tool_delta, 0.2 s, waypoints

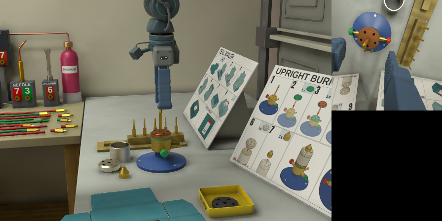R -14 261 1072, -1 100 6, -11 -6 99, 69. Base. Camera 427, 0 26 96, 100 1 0

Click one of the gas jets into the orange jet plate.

R479535501503500508460
